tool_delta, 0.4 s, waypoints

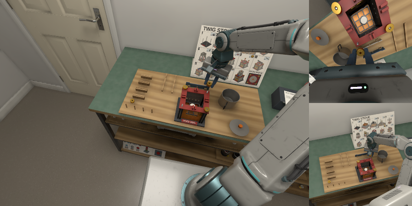R 263 533 496, 0 100 0, -80 -1 59, 24. Camera 709, 0 81 58, 100 0 0

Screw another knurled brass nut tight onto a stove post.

R514491508501501454494
